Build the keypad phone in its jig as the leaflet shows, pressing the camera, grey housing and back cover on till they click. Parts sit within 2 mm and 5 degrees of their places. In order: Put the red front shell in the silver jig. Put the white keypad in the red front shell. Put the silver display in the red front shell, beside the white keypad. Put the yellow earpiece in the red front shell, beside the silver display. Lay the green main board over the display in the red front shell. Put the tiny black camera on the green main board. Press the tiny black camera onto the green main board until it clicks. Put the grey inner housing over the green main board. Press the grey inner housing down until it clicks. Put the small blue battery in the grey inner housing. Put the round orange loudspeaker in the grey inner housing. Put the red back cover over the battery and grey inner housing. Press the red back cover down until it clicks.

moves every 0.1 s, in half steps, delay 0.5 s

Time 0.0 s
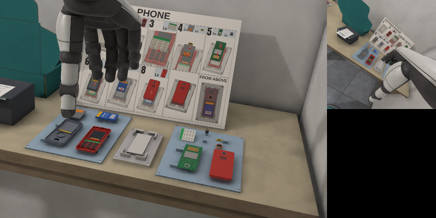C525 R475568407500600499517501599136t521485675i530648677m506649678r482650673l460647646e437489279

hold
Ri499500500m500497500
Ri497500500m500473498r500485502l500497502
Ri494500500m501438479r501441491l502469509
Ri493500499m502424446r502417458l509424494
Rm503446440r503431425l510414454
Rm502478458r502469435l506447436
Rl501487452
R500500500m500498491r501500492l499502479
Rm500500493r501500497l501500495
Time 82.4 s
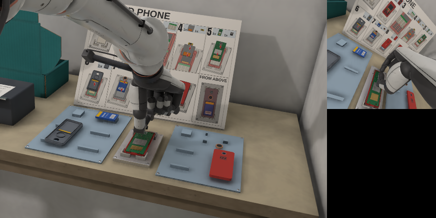C525 R500616464501600501530499595000t525554654i526577657m509564589r485561580l469559573e457513342

hold
hold
R500504500499498498500
R498506501
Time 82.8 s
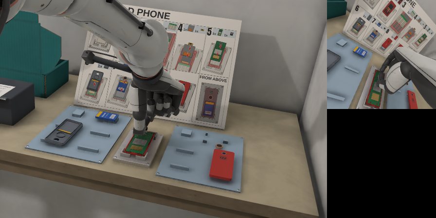C525 R500617464500600501530499595000t524554655i526578657m509563592r486560582l469558574e457513342

R497506499499498498500
R499504498
hold
hold
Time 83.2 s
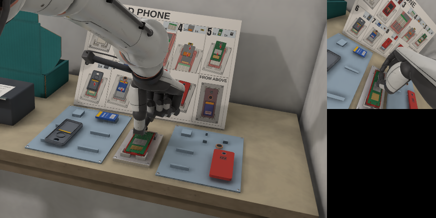C525 R500617464501600501530499595000t524554655i526578657m510563594r486560584l469558576e457513342

hold
hold
hold
hold
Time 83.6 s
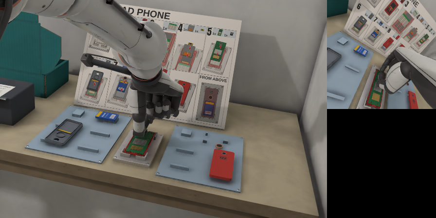C525 R500618464502600500529499596000t524554655i526578657m510563594r486559584l469558576e457513343

R499500498
R499502498
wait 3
Rt500501499i500498499
Rt499500500i500499500
Rt500499500i500501500
Rt500498500i500502500
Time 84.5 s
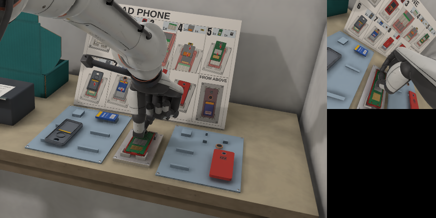C525 R500619464502600500529499596000t524554655i526578657m510563594r486559584l469558576e457513343

Rt501497500i500504500
Rt500497500i499505500m500500503r500499503l501498503
Rr500501505l501498506
Rt500499500m500500503r500501505
R501494497m499500503r500500504l500500505
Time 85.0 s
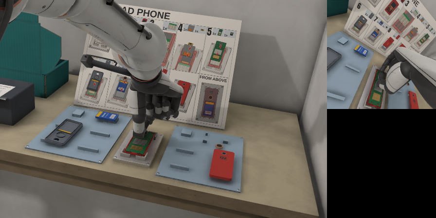C525 R500619464502600500529499596000t524553655i526579657m509563594r486559584l469558576e457513343

R502484495m499500503
R502478490m500500503r500499502
R503480483m500500503r500499502l501500501
R505486482m500500503
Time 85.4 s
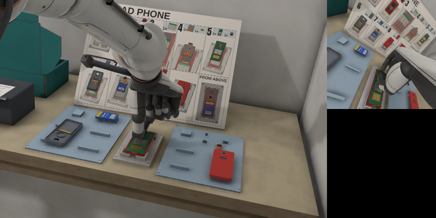C525 R500619464502600500529499596001t524550655i525583657m510562597r486560588l470556581e457513343

R505492487m500500503r500499502
R504496494i500499499m500500503
Rm500500503r500499501
R499498498
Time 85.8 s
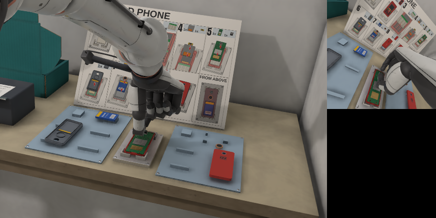C525 R501615462502600500529499596002t524550655i525584657m509562600r486559591l469556584e456513340

hold
hold
hold
R499506498501500502500
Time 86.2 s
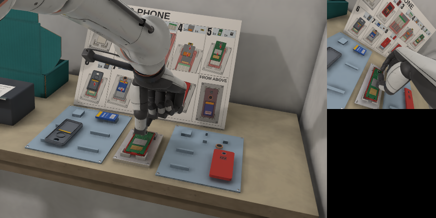C525 R501614460502600500529499596001t524550655i525584657m509562604r486557593l470556584e456513339

R499514498504500503500
R499518498
R499518498
R499518498
R499518498i500500501
R498524496
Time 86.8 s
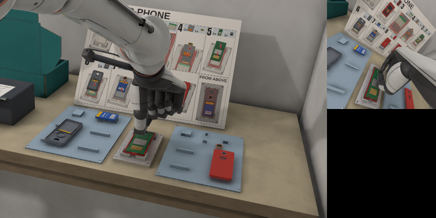C525 R501615460501600501529499596001t524550655i525584657m509562605r486557593l470556584e456513339

R498528496i499502503
R497530495i499502504
R496530493i499504506
Ri498505507
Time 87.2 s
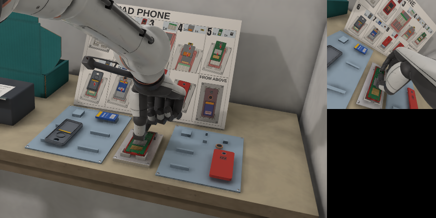C525 R501618460501600502529497596000t524550655i526582655m509562605r486557593l470556584e456513340

R496526491i498506508
R496518491
R496508493i498507509
R499494494i498507508
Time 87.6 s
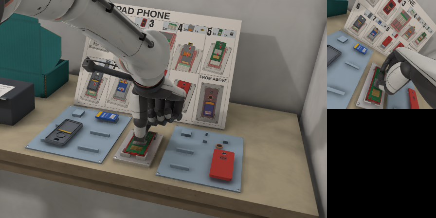C525 R501619461501600504529496596000t524550655i526580652m509562605r486557593l470556584e456513340

R502480495i498507507
R507476496
R511478499i500502500
R508486498i501497495
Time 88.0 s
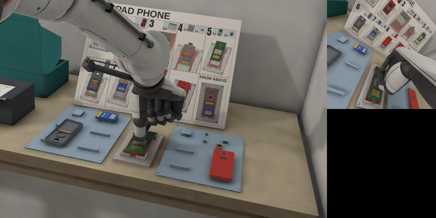C525 R501618461501600504529496596000t524550655i526581655m509562605r486557593l470556584e456513340

R504490498i501496495
Ri501496496
R502498499
hold
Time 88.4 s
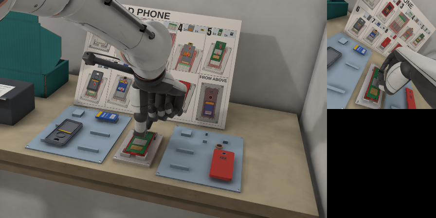C525 R502614460500600502529498596003t524550655i524588662m509562605r486557593l470556584e456513338

hold
hold
R490486498500494500500t500494500i499506500
R479476497500486500500t500488500i498512500
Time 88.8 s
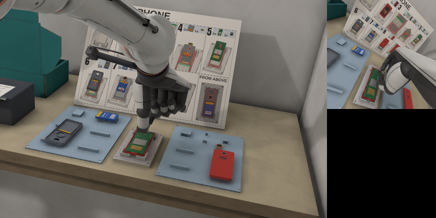C525 R503613460500600502529498596002t524550655i526584657m509562605r486557593l470556584e456513338

R463470498503470501500t499483502i498516500
R453474499503456501500t499486502i498513502
R449478500504450503500
R449488500504446505500t499497500
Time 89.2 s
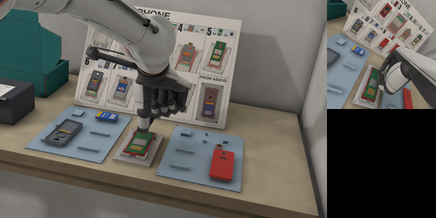C525 R502612460500600502528498596003t524549655i526584656m509562605r486557593l470556584e456513338

R451498500504444505500i500501500
R445502498503436505500
R441500498503430505500
R437500499504426505500
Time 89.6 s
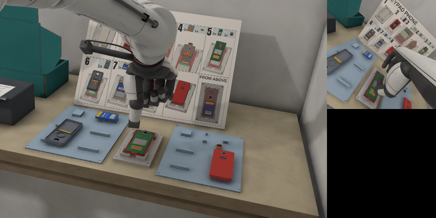C525 R493606460500600504499496600029t523531657i523601658m509562605r486557593l470556584e455512336

R436500500505422506500
R436502500504424507500
R436504500501428506500
R440520500500438504500
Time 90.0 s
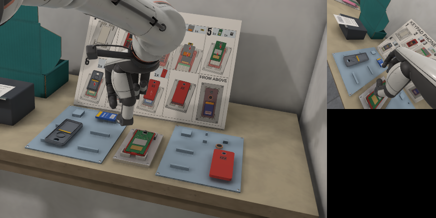C525 R481606460497600505453494588030t523530656i523602658m509562605r486557593l470556584e458513342

R445536500500448504500
R458540501500466504500
R475532499499484503500
R485522496499494503500
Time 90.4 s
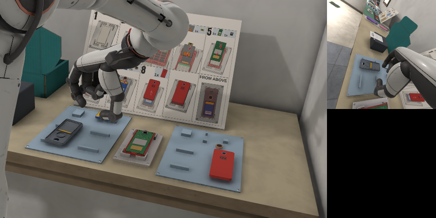C525 R468606461492599506417490554030t523530656i523602658m509562605r486557593l470556584e462516351

R494510496
R499502498
R500500500
hold
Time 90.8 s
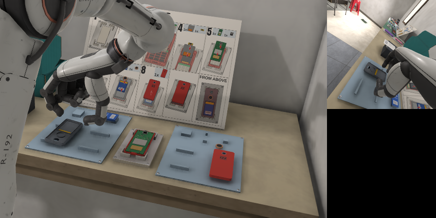C525 R457613461489599504404488524030t523531656i523602658m509562605r486557593l470556584e464520363

hold
hold
R492508497
R486518498499498498500
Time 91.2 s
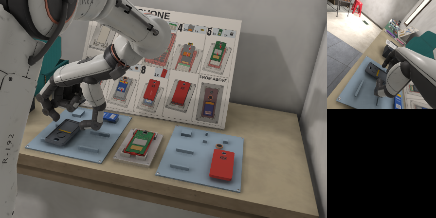C525 R456615461488599504403487523030t523531656i523602658m509562605r486557593l470556584e464521364

R486522498
R490520498
R495514498
R499508498
hold
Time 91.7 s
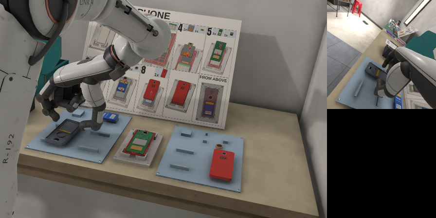C525 R455617461488599503403487523030t523531656i523602658m509562605r486557593l470556584e463521365

hold
hold
Rt501505498i501495498
hold
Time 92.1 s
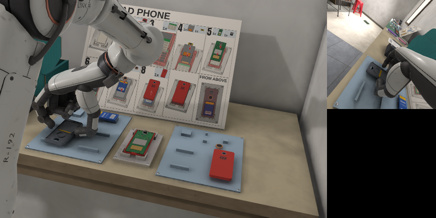C525 R453621461489599503403488522030t523531656i523602658m509562605r486557593l470556584e463522366

hold
R499498498i500495500
Ri500496499
Rt500502499i500496499m500500496r500500496l500500497
R502496499l501500496
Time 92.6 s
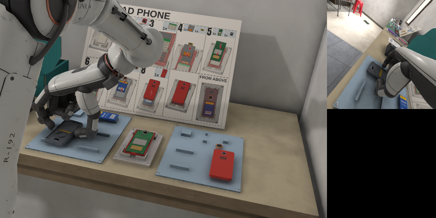C525 R453621461489599503403488522027t523533655i524600657m509562605r486557593l470556584e463522366

R501488497t500504499i500496499m500500495r500500496
R499484498i501496499m500500495r500500496l501501496
R499482498
R501486497m500500496r500501497l500501497
R501492497
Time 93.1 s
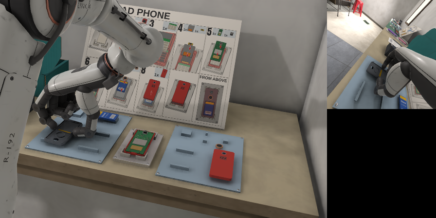C525 R453621461489599503403488522024t523534655i524596656m509562602r486557590l470556582e463522366

R501496497m500501498r499502498l500501498
hold
hold
hold
